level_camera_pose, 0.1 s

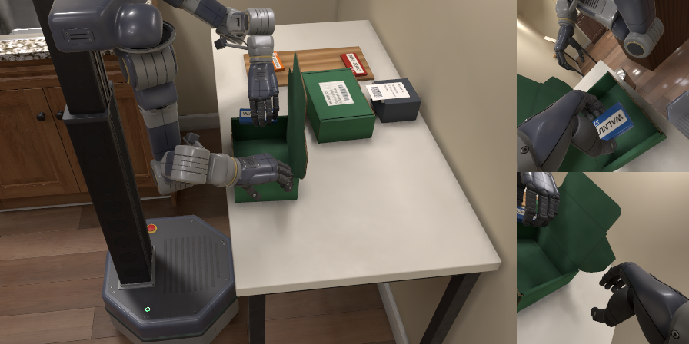R 24 820 770, 30 94 13, 84 -33 43, 45, tips 15 17 125, 21 76 125, 4 77 126, -13 77 122, -28 80 109. L 1 839 1053, 6 100 1, 0 -1 100, 51, tips 15 -10 124, 21 -76 125, 4 -77 125, -12 -77 121, -27 -72 109. Base. Camera 973, 0 71 71, 100 0 0
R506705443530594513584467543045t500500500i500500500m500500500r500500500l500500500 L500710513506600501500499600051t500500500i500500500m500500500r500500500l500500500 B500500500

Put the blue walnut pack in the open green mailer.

R506705442530594513584467543045i501501501 L504711496507600501495500600036t500491499i500505499m500503499r500501500
